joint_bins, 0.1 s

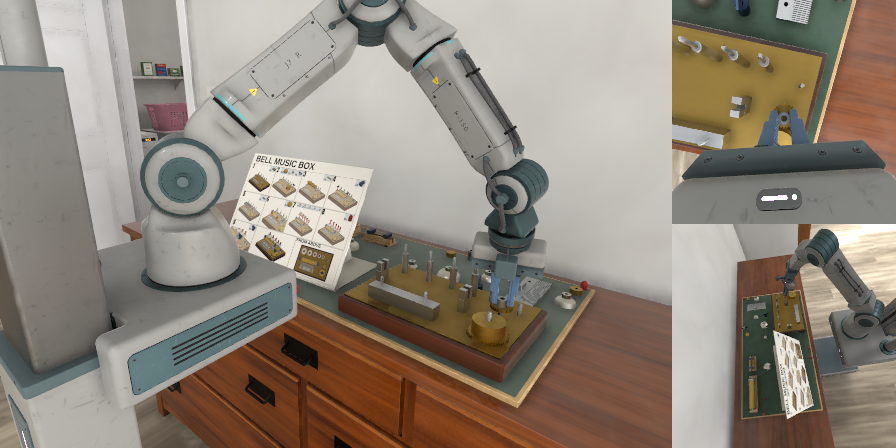R joints 33 45 -25 105 57 40 68, 434 -380 105, 27 7 -96, 26 -96 0, 16. Torso joints 610. Base. Camera -273 -589 462, 72 62 -31, 65 -76 0

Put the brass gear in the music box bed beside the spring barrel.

129 128 128 128 128 128 127 0 128 128 128 128
